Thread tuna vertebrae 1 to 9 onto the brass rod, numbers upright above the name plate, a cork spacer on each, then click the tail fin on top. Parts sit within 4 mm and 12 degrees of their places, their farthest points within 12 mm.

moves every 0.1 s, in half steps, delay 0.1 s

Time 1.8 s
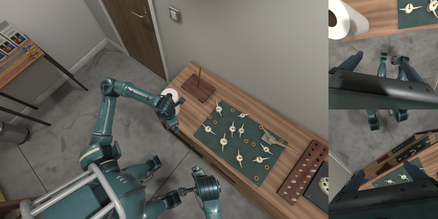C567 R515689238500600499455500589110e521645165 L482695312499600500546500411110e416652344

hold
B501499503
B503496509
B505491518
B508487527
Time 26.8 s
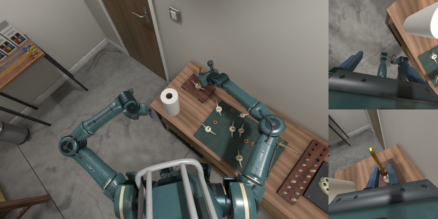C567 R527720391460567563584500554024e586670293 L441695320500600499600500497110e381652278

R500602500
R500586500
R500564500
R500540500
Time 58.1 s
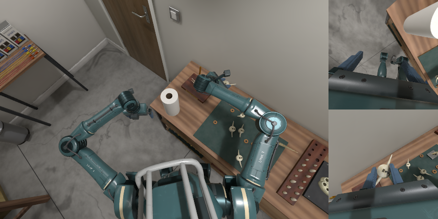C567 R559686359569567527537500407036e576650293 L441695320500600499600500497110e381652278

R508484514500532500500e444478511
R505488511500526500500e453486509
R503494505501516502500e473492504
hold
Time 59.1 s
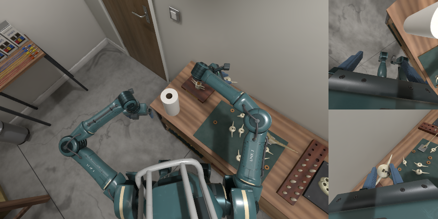C567 R560684361572568513518500402036e565646294 L441695321500600499600500497110e380652279

B505513494
B507516492
B508519491
B509522490
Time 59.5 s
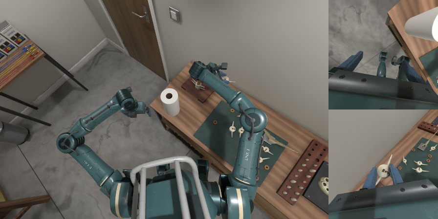C567 R557684362573568512516500401036e560646296 L437695324500600499600500495110e375652284

B510525489
B511528487
B512531486
B513533485
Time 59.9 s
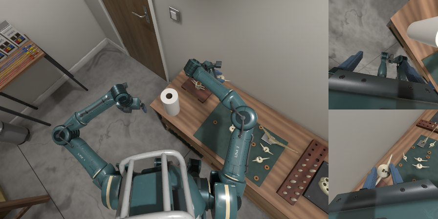C567 R551684365573568509512500401036e552646298 L430695331500600499600500491110e366652294

B514534484
B514535483
B515536483
B515537483
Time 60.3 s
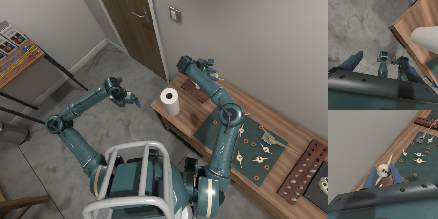C567 R544684369573568506508500400036e540646302 L421695341500600499599500486110e355652308

B515538483
B516538482
B516538482
B515537483
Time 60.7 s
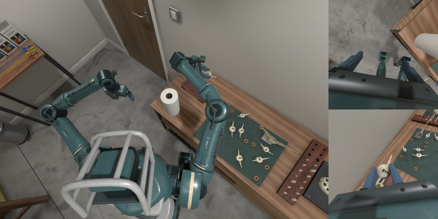C567 R535684373574568502502500400036e529646307 L411695352500600499598500481110e344652323

B514536484
B514534484
B513533484
B513531485
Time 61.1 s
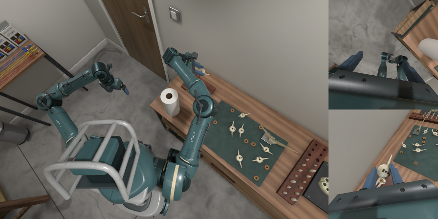C567 R528684378574568498497500400036e518646312 L403695363500600499597500476110e334652337

B512528487
B510526488
B509523489
B508520491
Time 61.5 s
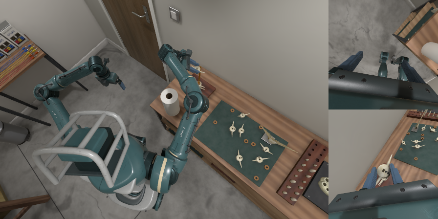C567 R522684382573568495493500400036e510646316 L397695372500600499596500472110e327652348

B507517493
B505514494
B504510495
B503507497
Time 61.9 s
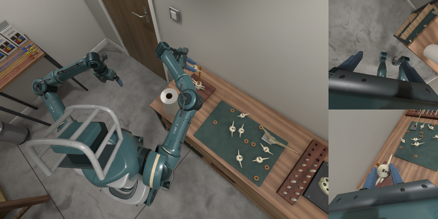C567 R519684384573568493491500400036e507646318 L394695377500600499595500470110e324652353

hold
hold
hold
hold
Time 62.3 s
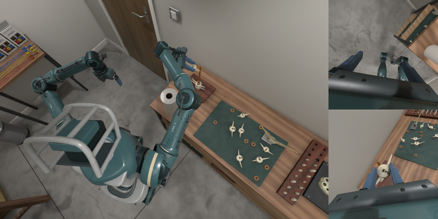C567 R519684385573568493490500400036e506646319 L393695378500600499595500470110e323652354

hold
hold
R511500505
R524502510
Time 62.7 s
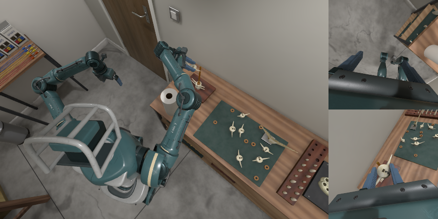C567 R519684385573568493491500400036e506646319 L393695378500600499595500470110e323652354

R541504513
R552504517
R543506516
R521510509499498498500
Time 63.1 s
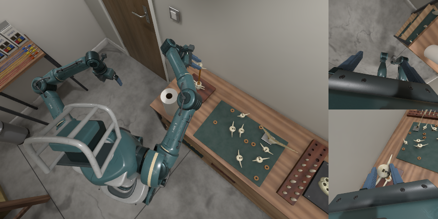C567 R529685388573568493490500400036e506649320 L393695378500600499595500470110e323652355

R507512503
R503512500
R500516500
R500524500
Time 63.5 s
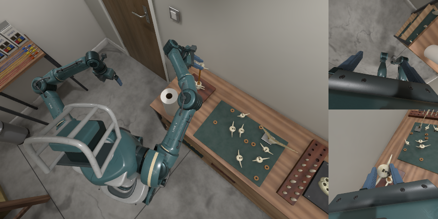C567 R530688389574567493491500400036e507650320 L393695378500600499595500470110e323652354

R500548500
R500572500
R502590499
R500602500
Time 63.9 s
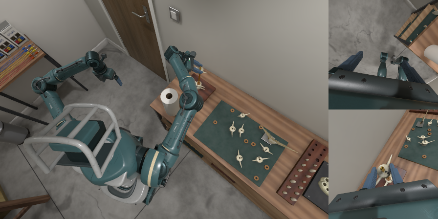C567 R530702389574567493491500400036e509656321 L393695378500600499595500470110e323652355

R500606500
R500604500
R500590500501500502500
R500572500
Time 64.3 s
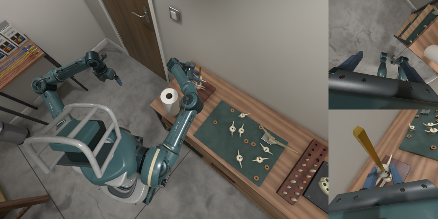C567 R530725389574567493491500400036e510668323 L393695378500600499595500470110e323652355

R500550500
R500532500
R500514500
hold
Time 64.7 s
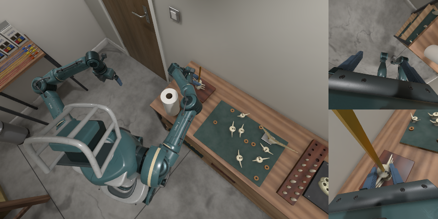C567 R530732389574567493491500400036e509672324 L393695378500600499595500470110e323652355

hold
R500502500500500500500
hold
hold
hold
R500500500
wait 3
R500500500500500500514
hold
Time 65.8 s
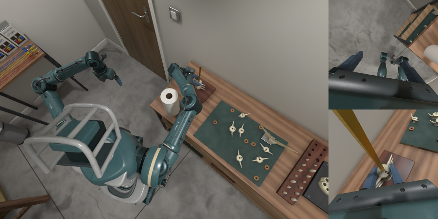C567 R530732389574567493491500400036e509672324 L393695378500600499595500470110e323652355

hold
hold
hold
R498490501
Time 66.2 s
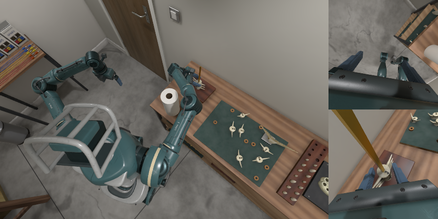C567 R530732389574567493491500400050e509672324 L393695378500600499595500470110e323652355

R493476500498500501500
R474458501
R451446503
R433454499500498500500
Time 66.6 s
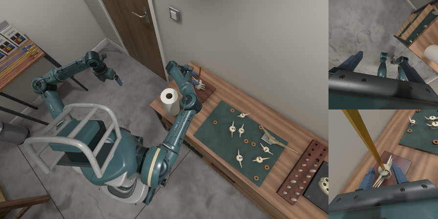C567 R524723389574567493491500400050e507667325 L393695378500600499595500470110e323652355

R429468489500494500500
R470482465500486500500
R521492436500480500500
R555500419500476500500
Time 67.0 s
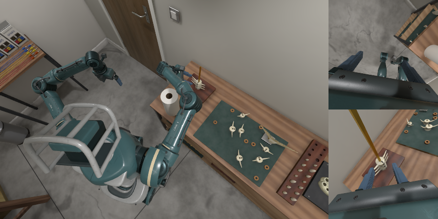C567 R517718382574567501501500400050e514661319 L393695379500600499595500470110e323652355

R565502415500474500500
R567502415498474501500
R567502415498474501500
R566504414498474501500e572496380
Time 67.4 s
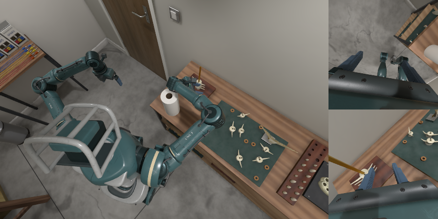C567 R532718363572567516521500402050e534658297 L393695378500600499595500470110e323652355

R565504415500474500500e560504374
R561504417500474500500e555530360
R564504418500474500500e544558348
R564506418500474500500e528570335
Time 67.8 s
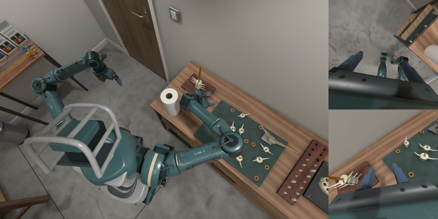C567 R544719347568567529539500408050e544661275 L393695378500600499595500470110e323652354

R563508416500474500500e505576334
R564508418500476500500e481578335
R566510416499476498500
R563512416500474497500
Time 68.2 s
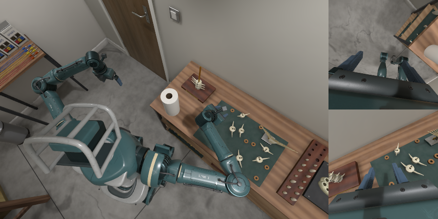C567 R560721327560568543558500418050e544681230 L393695378500600499595500470110e323652355

R563514416502474499500
R563518416500474500500
R564520418500474500500e428532416
R563522416499474498500e435518433
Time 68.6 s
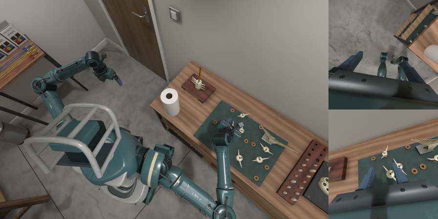C567 R574725308550568554573501432050e528691206 L393695378500600499595500470110e323652354

R563522416500474497500e447502449
R563522416500476497500e462490463
R563524416499476498500e475498479
R563524416499474498500e485518493
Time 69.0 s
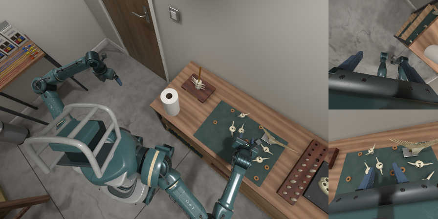C567 R588730289539568562585500447050e519691197 L393695378500600499595500470110e323652354

R561524417499474498500e492532503
R561526417499474498500e506534515
R560526418499474498500e520526525
R558526419499474498500e532518534
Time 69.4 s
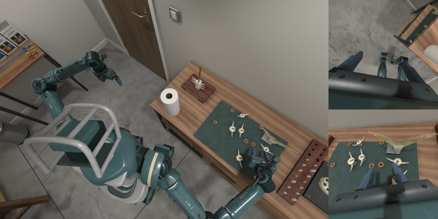C567 R601736271526567569594501465050e520698200 L393695378500600499595500470110e323652354

R556524423499476498500
R543516443499482498500
R527512461499490498500
R512506479
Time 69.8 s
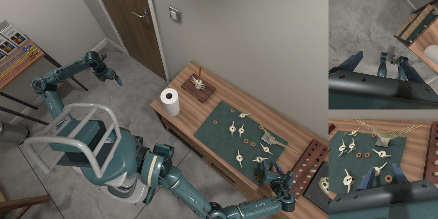C567 R609739259516567573598501478050e526699207 L393695378500600499595500470110e323652355

hold
hold
hold
hold
hold
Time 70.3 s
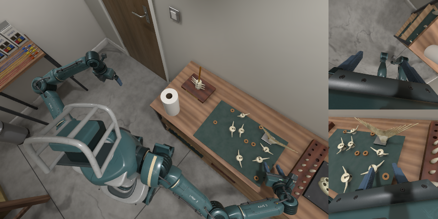C567 R610740257516567572598500478050e527698208 L393695378500600499595500470110e323652355

R499512496500498500486
R499526491
R498538494
R498544494
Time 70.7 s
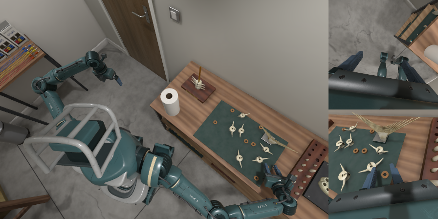C567 R610745256515567573598500479036e528700209 L393695378500600499595500470110e323652355

R499534496
R499522498
R500510500
hold
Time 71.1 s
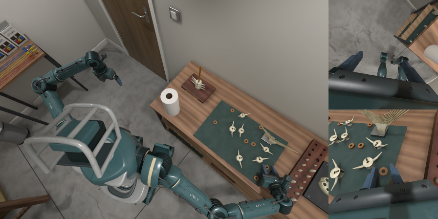C567 R610750256515567573598500479036e528702210 L393695378500600499595500470110e323652355

hold
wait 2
R500500503500500500483
R498500504
hold
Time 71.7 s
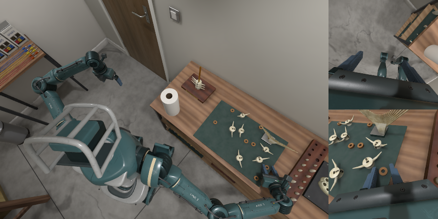C567 R610750256515567573598500480027e528702210 L393695378500600499595500470110e323652355

hold
R500500500500500500493
R500498500
R500486500
R498468504
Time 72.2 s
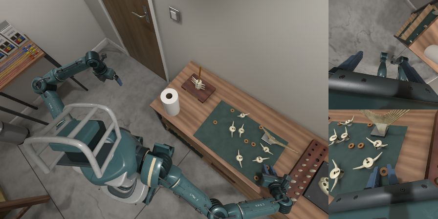C567 R609749256515567573598500479023e527701209 L393695378500600499595500470110e323652355

R490446517500498500500e491486484
R480432534500496500500e489484481
R468428555500494500500e489482481
R459430571500492500500e491482484
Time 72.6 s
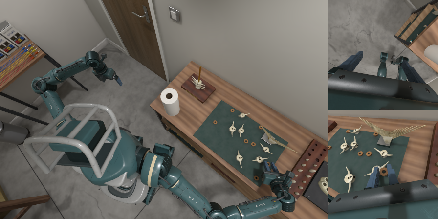C567 R605735263514567573598500482023e525697205 L393695378500600499595500470110e323652355

R456432576501492502500e496486491
R456432576501492502500
R456432576501490502500
R454434577500490500500
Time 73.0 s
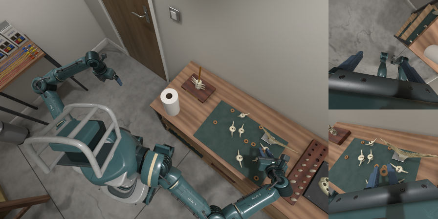C567 R596720280509567573599500488023e526693204 L393695378500600499595500470110e323652355

R454434577500492500500
R456432576503492500500
R456436576503490500500e525484524
R454440577500490500500e528488532
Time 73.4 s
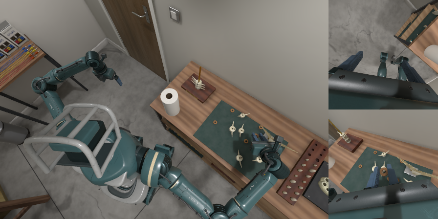C567 R586706297504567574600500494023e530689208 L393695378500600499595500470110e323652355

R452442581500492500500
R451444584500492500500
R450450585500490500500
R449456588500490500500
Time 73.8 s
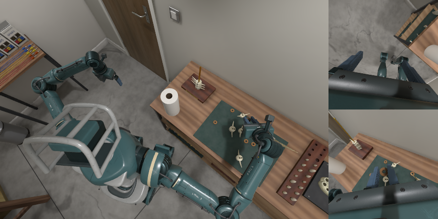C567 R575694315499568574600500501023e537684217 L393695378500600499595500470110e323652355

R449462588501490502500
R448464589501490502500
R447470591502490499500
R446476593502490499500
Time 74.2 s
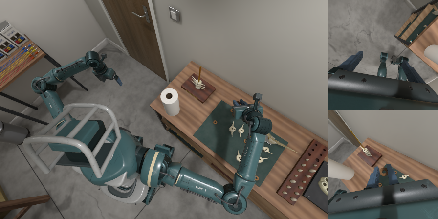C567 R564686335494567574600500508023e544677230 L393695378500600499595500470110e323652355

R446480593500490500500
R446486593500490500500
R444492594500490500500
R444496594500490500500
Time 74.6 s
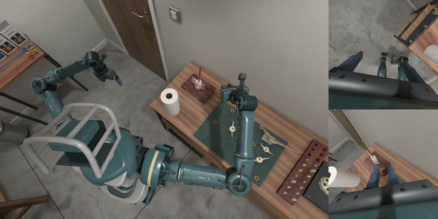C567 R552683356488568573599500516023e548672247 L393695378500600499595500470110e323652355

R445500595502490499500
R447504594503490500500e497474583
R446508593501490502500
R447506591500490500500
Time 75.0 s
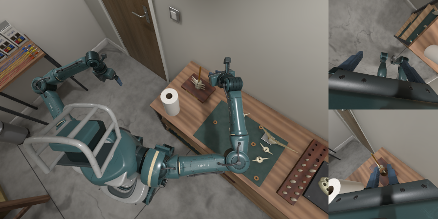C567 R539683377482567572597501524023e547666266 L393695378500600499595500470110e323652355

R449510590500492500500
R451510584502492499500
R464504560502494499500
R479502537500496500500
